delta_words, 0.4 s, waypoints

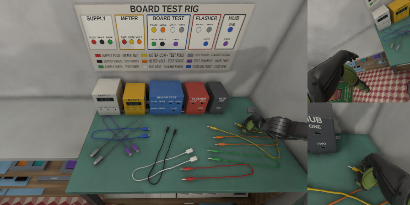R 446 588 455, -29 93 21, 59 0 81, 0, tips 17 37 106, 18 57 108, 6 45 63, -10 43 55, -22 42 50. L -409 327 106, 0 100 0, 32 0 -95, 96, tips 15 12 123, 21 -106 124, 4 -106 125, -13 -107 122, -28 -104 102. Base. Head -19 42. Camera 586, 0 67 74, 100 0 0

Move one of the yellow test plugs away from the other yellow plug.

R left 1 down 8 near 2 tipaway 0t501512494i503489494m500500499r500500500l501500501 L near 1 tipaway 0 B500500499
